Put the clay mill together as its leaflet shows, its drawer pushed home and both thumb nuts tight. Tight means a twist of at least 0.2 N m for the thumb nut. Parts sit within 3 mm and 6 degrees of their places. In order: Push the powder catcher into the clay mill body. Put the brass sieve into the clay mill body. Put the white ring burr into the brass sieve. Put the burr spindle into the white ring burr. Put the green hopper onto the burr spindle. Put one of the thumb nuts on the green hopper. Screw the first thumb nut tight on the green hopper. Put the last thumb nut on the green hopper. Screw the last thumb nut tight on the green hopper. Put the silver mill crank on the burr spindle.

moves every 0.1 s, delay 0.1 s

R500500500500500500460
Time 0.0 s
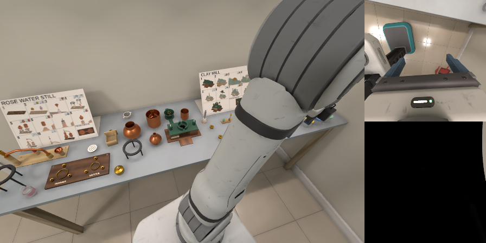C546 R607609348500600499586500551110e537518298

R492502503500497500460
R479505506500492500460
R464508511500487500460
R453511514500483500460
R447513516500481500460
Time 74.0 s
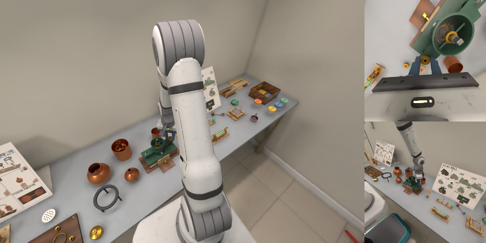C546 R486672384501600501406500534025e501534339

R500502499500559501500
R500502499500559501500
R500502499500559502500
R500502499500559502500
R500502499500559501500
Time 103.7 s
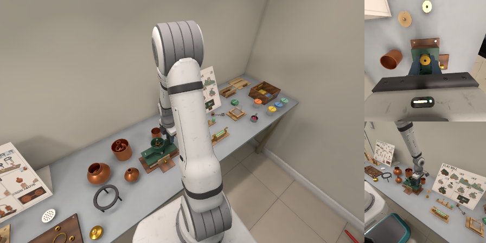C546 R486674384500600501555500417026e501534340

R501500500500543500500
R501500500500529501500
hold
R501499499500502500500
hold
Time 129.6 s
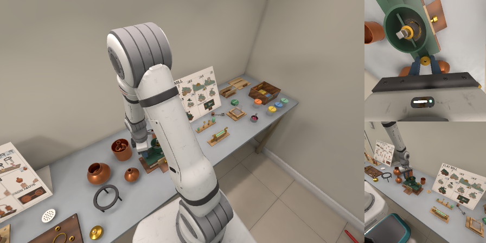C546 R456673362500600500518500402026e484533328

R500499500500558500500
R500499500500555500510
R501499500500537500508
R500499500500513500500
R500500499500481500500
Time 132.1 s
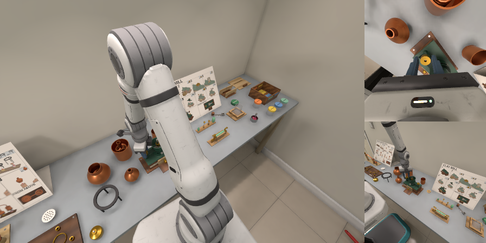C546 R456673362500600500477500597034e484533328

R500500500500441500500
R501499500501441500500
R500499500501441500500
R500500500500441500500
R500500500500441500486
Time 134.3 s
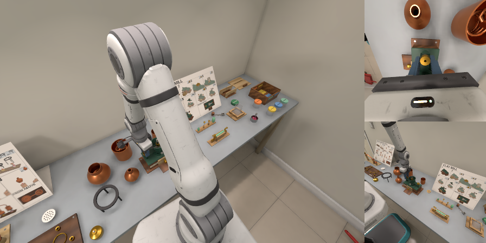C546 R456673362501600500437500578026e484533328

R501500499500560500500
R501500499499560500500
R501500499499559500500
R501500499499559500500
R501500499499559500500
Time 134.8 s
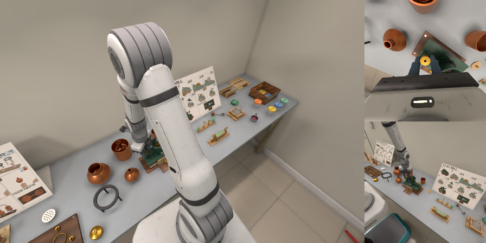C546 R456673362500600500536500593026e484533328

R501500499499559500500
R501500499499559500500
R501500499499559500500
R500500499499559500500
R500500499499559501500
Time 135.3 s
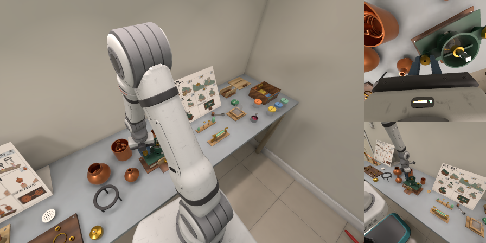C546 R456673362500600500600500507026e484533328

R500500500500559501500
R500500500500559500500
R501500500500559500500
R501500500500559500500
R501500500500559501500
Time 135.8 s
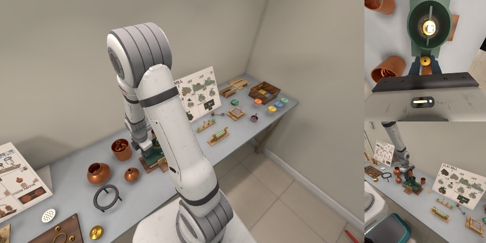C546 R456673362500600500557500418026e484533328

R501500500500559501500
R501500500500559500500
R501500500499559500500
R501500500499555500510
R501500500500537500508
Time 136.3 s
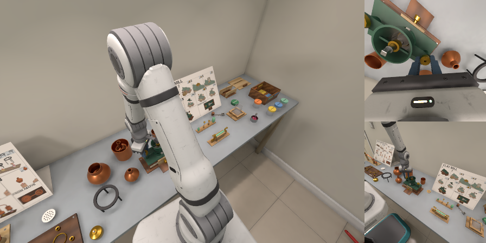C546 R456673362499600500458500409026e484533328

R501500500500513500500
R500500500500482500500
R500500500500458499500
R500500499500445499500
R500500500500443500500
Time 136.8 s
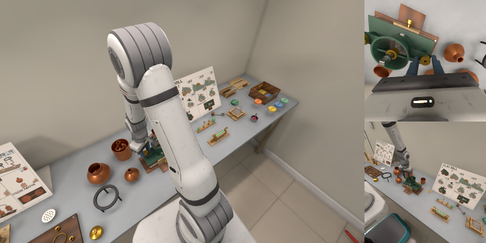C546 R456674362500600500463500407034e484533328

R500500500500444500500
R500500500500444500500
R500499500500444500500
R500499500500444500500
R500500500500443500500
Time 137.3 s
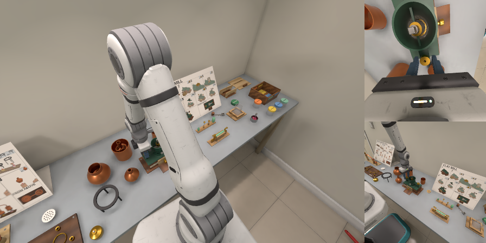C546 R457674362500600500565500424034e484533328

R500500500500443500500
R500500500500444500500
R500499500500444500500
R500500500500443500500
R500500500500443500500
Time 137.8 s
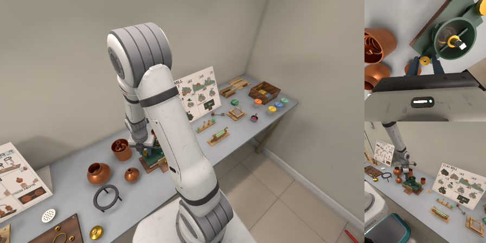C546 R456673362500600500599500513034e484533328

R500500500500444500500
R500500500501444500500
R500500500501444500500
R500500500500443500500
R500499500500443500500
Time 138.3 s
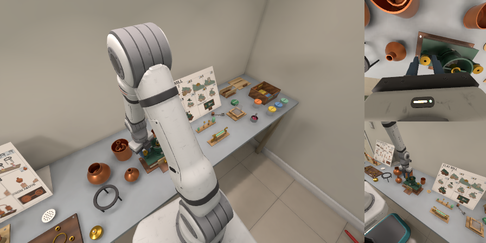C546 R456674362500600500552500586034e484533328

R500500500500444500500
R500500500500444500500
R500500500500444500500
R500499500501444500500
R501499500501443500500
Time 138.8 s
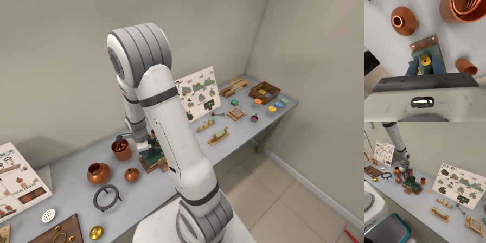C546 R456674362500600500448500585034e484533328

R500500500500443500500
R500500500500444500486
R500500500500444500500
R500500499501447500500
R500500500500466500500
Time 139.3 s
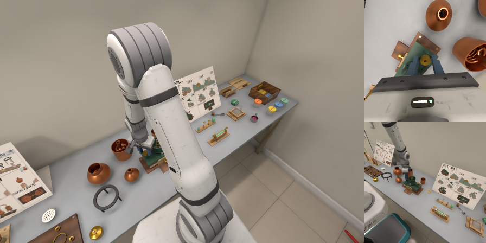C546 R456674362500600500400500503029e484533328

R501500499500486500500
hold
hold
R501500499500501500490
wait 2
R501500499500520500500
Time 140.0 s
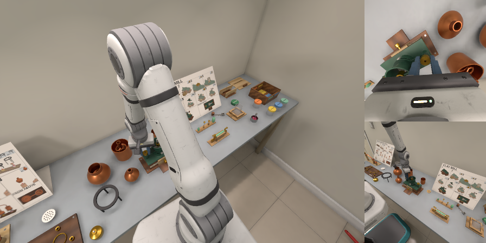C546 R456674362500600500402500482026e484533328

R501500499500540500500
R501500499499551500500
R501500499499553500500
R501500499500553500500
R501500499500552500500
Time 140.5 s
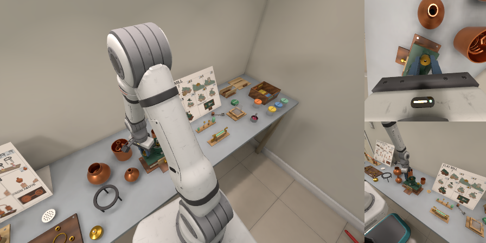C546 R456674362500600500419500558026e484533328

R501500499500552500500
R500500499500553500500
R500500499499553501500
R500500499499552501500
R500500499500552500500
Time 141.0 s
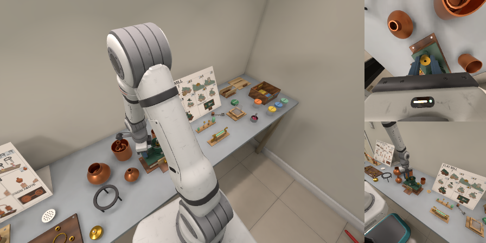C546 R456674362500600500496500600026e484533328

R500500499499552500500
R500500499499552500500
R500500499499551500500
R500500499499551500500
R500500499499552500500
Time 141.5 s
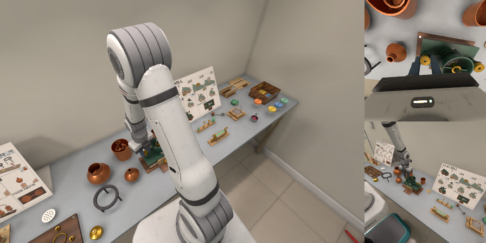C546 R456674362500600500576500565026e484533328

R500500500499552500500
R500500500499551501500
R500500500500551501500
R500500500500552501500
R500499500500552500500
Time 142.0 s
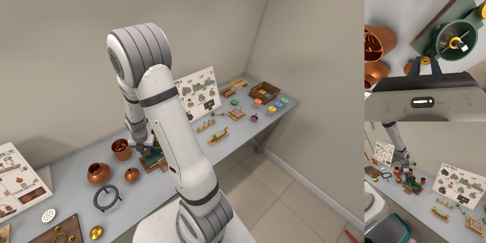C546 R456674362500600500599500489026e484533328

R501499500500552500500
R501499500500552501500
R500500499500550501500
R500500499500538500500
R500500500500498500500
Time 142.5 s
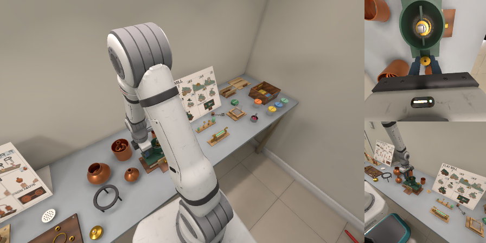C546 R456674362500600500555500417026e484533328

hold
hold
hold
hold
R500500500500517500500
R500500500500534500500
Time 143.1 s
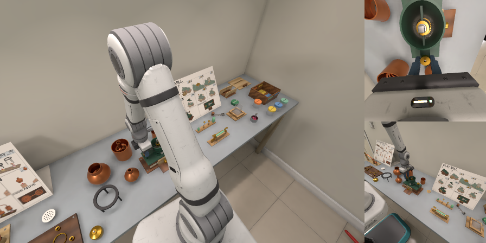C546 R456674362500600500561500421026e484533328

R500500500500544500500
R500500500500543500500
R500500500500528500500
R500500500500512500500
hold
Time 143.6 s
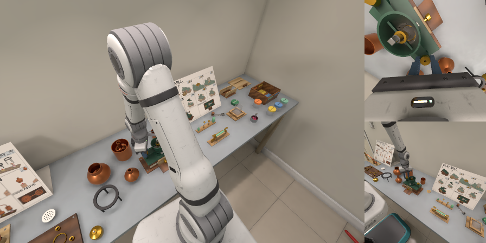C546 R456674362500600500507500400026e484533328

hold
hold
hold
R500500500500501500511
hold
hold
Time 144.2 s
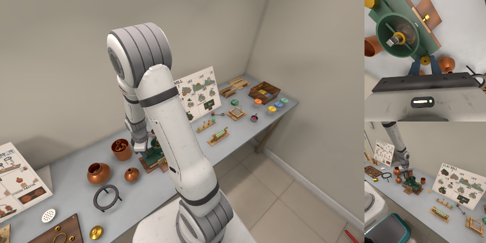C546 R456674362500600500505500400031e484533328

hold
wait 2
R500485500
R501470500500498500500
R503455502500489501500
R508453505500480500500
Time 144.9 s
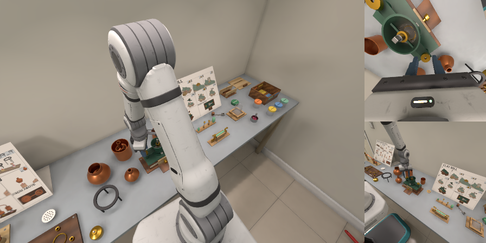C546 R457666362500600500507500400037e489528322

R522468517500472500500
R537489527500467499500
R546504534500466499500
R547508535500467499500
R548510535500469500500
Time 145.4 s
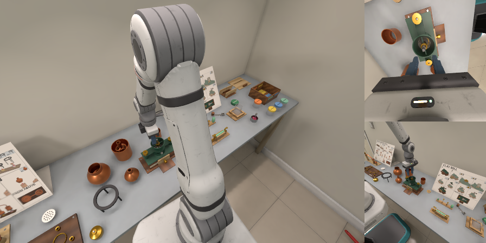C546 R469656372500600500550500414037e498525321

R548510536500469500500
R547511537501469499500
R546510537501468499500
R546510537501468499500
R546510537501469499500
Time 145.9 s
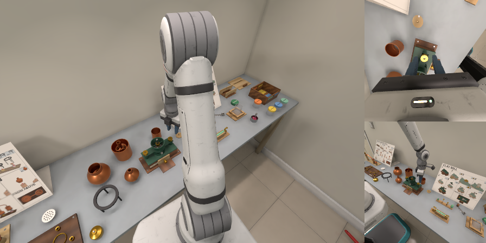C546 R495661392499600499591500458037e509531337

R546510537501469499500
R545510537500468499500
R545510538500468499500
R545510538501469499500
R545510538501469500500
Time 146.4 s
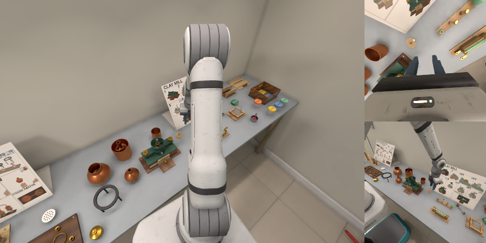C546 R518666411500600499599500513037e520540350

R545510538501469500500
R545510538501468499500
R544509538501468499500
R544509538500469499500
R544510538500469499500
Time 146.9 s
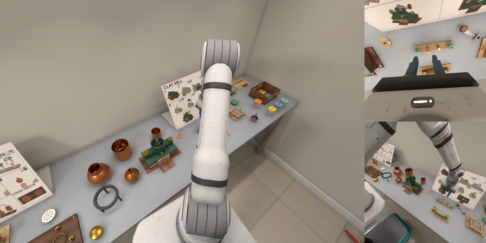C546 R540670431500600500578500563037e531554362

R544510537501469499500
R544509537501469500500
R544509537501469500500
R544510538501468500500
R541512535501469499500
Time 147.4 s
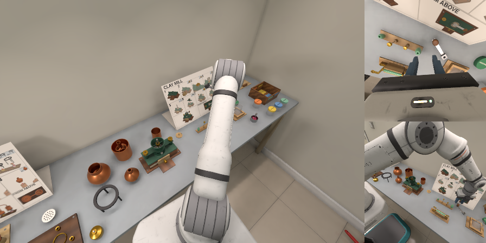C546 R563675450500600499534501594037e543575372

R535515530501471499500
R521517519500478499500
R509517508500485500500
R502511502501493500500
R500504500
